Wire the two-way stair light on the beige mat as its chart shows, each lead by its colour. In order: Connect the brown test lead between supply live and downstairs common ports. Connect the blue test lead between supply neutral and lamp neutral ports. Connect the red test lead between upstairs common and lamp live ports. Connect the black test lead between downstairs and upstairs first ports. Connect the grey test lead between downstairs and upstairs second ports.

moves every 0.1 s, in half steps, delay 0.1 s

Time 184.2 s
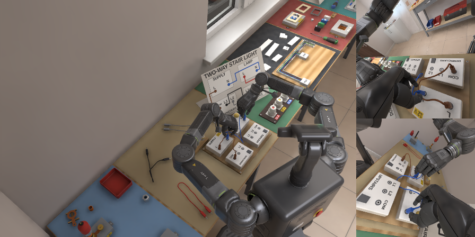C551 R583821513500600500421500439010t515529624i515564626m506543574r490540566l479539560e660771483 L557821481500600500401500487010t515471625i515436625m506456574r490460566l479461560e498768412

R498496499t500504500i500496500 L496496499t500495499i500503500
Rt500505500i500494500 L496494499t500493499i500505500
R498496499t500505500i500494500
Rt500505500i501493500 Lt500496500i500505500
Rt500505500i501493500 L499498498t500497500i500505500
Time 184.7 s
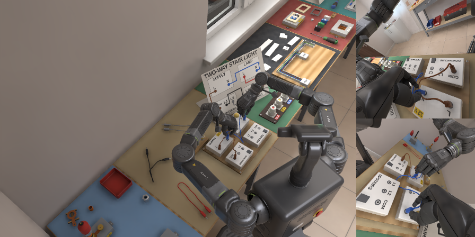C551 R583821513500600500421500439003t515534624i516559626m506544574r490540566l479539560e660771483 L556821481500600500401500487001t515465624i516440625m506456574r490460566l479461560e498768412

Rt500505500i501493500 Lt500497500i500505500
R499498498t500505500i501493499 L499500498t500496500i501505500
Rt500504499i501493498 L501500498t500496500
Rt501510497i502489496m500500497r500501498l500501498 Lt501497499i501505498r500500499
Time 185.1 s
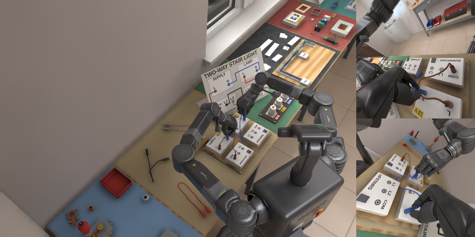C551 R583821513500600500421500439000t515537625i516554626m506544574r490540566l479539560e659771483 L556821481500600500401500487000t515463625i516444626m506456574r490460566l479461560e498768412

R501500498i502488496r500500497l501500497 Lt501491498i502510497m500500497r500500497l500500498
R501500496t501510497m500500497 Lt501491497l501500497
R501500496m500500497r500500497l501501498 L499502496m500500497r500500497
R501504496m500500497r500500497l500500498 L499504496m500500497r500500497l501499497
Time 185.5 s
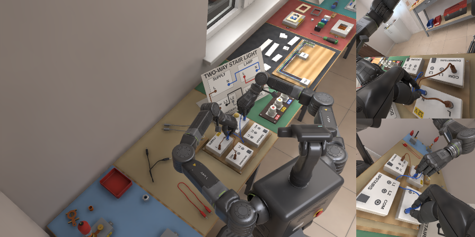C551 R583821513500600500421500439000t515537625i517553626m506544571r490540563l479539557e659771483 L556821481500600500401500487000t515462625i517446626m506456572r490460564l479461558e498768412

R501508498 L499508496m500500497r500500497
R501514498m500500497r500500497l500500498 L499514498
R499518498 L499520498m500500497r500500497l500500498
R499522498m500500497r500501498l500501498 L499522498
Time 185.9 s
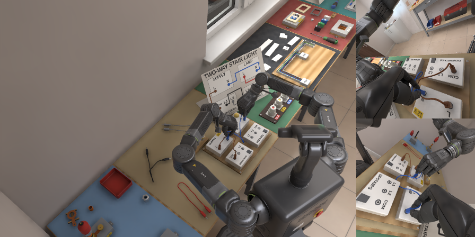C551 R583822513499600500421500439000t515537625i517553626m506544568r490540560l479540554e660771483 L557822481500600501401500487000t515462624i517446626m506456569r490460561l479460555e498768412

R501522498 L497526497m500500497r500499498l500500498
R501524498 L497530497
R502524501m500501499r499501499l500501499 L496530499
R502524501 Lm500499499r499499499l500499499
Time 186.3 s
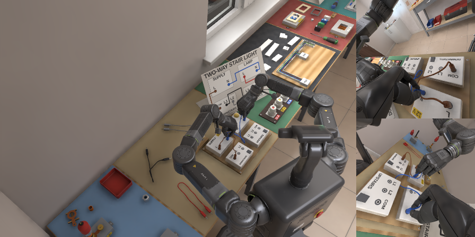C551 R583823513499600500421499439000t514536625i517552626m506544565r490541559l478540553e659772482 L556823481500600501401501487000t514462624i517446626m506456566r491459558l479460553e498770412

R502524501
L498528499
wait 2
R502512501e500496500 L498514499
R502500501 L498502499
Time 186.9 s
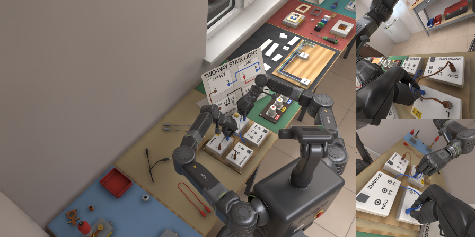C551 R583824512499600501421499439000t514536625i517552626m506545565r490541558l478541552e659773482 L556823481500600501401501487000t514462624i517446626m506455565r490458558l478459552e498770412

R502496501 L498496499
R502492501 L499492498
hold
L499494498
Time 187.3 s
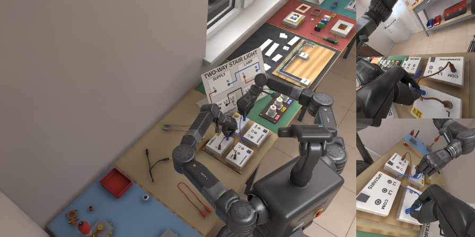C551 R583823513500600500421500439000t514536625i517553626m506545565r490541558l478541552e659771483 L556823481500600500401500487000t514462624i517446626m506455565r490458558l478459552e498769412

Lt501494499i500507498
Lt501495499i500506498m500501502r500500501l500500501
Lr500500502l500500502
Rt501509497i501491497r500501500 Lt501496499i500505498m500501503
Rt501503498i500499499m500499504r500500502l501498502 Lt501501499i500499499m500500504r500502503
